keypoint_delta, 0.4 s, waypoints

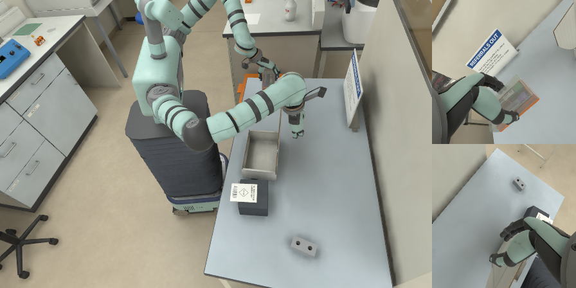R 190 676 583, 38 72 58, -23 68 -70, 40, tips 12 13 105, 18 65 106, 3 66 105. L 123 775 966, 0 100 0, -99 0 11, 52, tips 12 -10 104, 18 -74 105, 4 -75 105. Base. Camera 1762, -12 78 61, 99 16 0

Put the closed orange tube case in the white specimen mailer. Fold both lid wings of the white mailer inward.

R501499504500497503498503497t500499500i500500500m500500500 L501500504513501498485501501t503471493i500521498m500511499 B483464470
